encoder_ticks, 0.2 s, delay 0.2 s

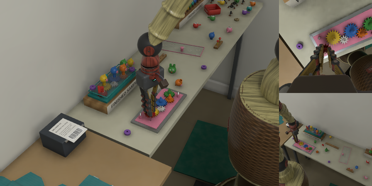R joints -12 9 36 105 2 30 49, 504 125 73, 0 -1 -100, -61 -79 1, 12. Torso joints 208. Base. Camera 247 1080 931, 23 -75 -62, -96 -28 -2
1908,2145,2458,3239,2065,2384,2600,12,208,0,0,2048

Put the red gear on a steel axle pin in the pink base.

1908,2151,2462,3238,2066,2380,2601,7,208,0,0,2048
